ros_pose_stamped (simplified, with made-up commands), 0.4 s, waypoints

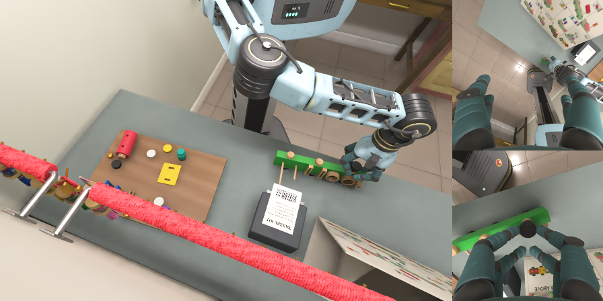R 496 49 880, 1 -2 -100, 75 66 0, 23, tips 19 -19 131, 19 20 131, -19 10 128, -19 -10 128. L 539 207 1261, 0 0 -100, 0 -100 0, 112, tips 19 66 131, 19 -66 131, -19 -66 131, -19 66 131. Base. Camera 694 -369 1463, -49 14 -86, 23 97 3
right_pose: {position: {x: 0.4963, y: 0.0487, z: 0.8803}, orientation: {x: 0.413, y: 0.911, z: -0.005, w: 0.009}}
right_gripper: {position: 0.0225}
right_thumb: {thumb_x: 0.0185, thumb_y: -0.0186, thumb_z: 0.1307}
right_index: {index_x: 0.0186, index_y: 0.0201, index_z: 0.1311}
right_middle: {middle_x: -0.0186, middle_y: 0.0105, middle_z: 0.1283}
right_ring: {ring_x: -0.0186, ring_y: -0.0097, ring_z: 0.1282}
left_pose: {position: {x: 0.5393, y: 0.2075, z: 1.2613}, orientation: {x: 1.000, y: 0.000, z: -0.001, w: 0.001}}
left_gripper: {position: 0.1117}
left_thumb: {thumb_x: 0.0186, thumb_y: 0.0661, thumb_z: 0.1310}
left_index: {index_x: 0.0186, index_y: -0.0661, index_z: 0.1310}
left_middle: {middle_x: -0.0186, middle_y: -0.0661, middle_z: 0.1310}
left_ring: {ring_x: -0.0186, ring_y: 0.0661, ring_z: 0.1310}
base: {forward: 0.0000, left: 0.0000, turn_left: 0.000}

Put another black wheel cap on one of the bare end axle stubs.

right_pose: {position: {x: 0.4966, y: 0.0475, z: 0.8753}, orientation: {x: 0.414, y: 0.910, z: -0.005, w: 0.009}}
right_gripper: {position: 0.0071}
right_thumb: {thumb_x: 0.0185, thumb_y: -0.0106, thumb_z: 0.1277}
right_index: {index_x: 0.0186, index_y: 0.0041, index_z: 0.1251}
right_middle: {middle_x: -0.0186, middle_y: 0.0055, middle_z: 0.1263}
right_ring: {ring_x: -0.0186, ring_y: -0.0057, ring_z: 0.1262}
left_pose: {position: {x: 0.5393, y: 0.2073, z: 1.2614}, orientation: {x: 1.000, y: 0.000, z: 0.000, w: 0.000}}
base: {forward: -0.0001, left: 0.0001, turn_left: 0.000}
